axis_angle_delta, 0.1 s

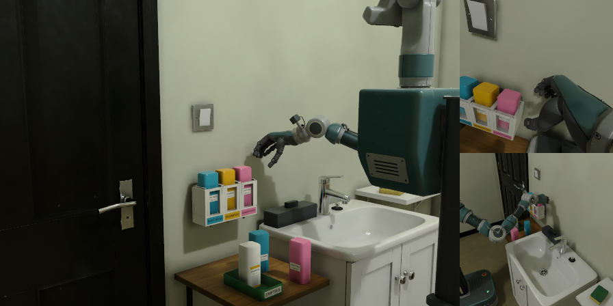R 705 -79 1102, 28 49 -83, 93 6 35, 64, tips 15 7 125, 22 86 126, 4 86 125, -13 86 121, -28 88 110. Base. Camera -641 959 1384, 82 -55 -15, -55 -83 -1

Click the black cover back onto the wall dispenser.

position: 0.3 -5.5 -2.3; rotation: 0.87 0.21 -0.45 1.7; gripper: 6.4; thumb: 0.0 0.0 0.0; index: 0.0 0.0 0.0; middle: 0.0 0.1 0.0; ring: 0.0 0.0 0.0; little: 0.0 0.0 0.0
base: 0.0 0.0 0.0
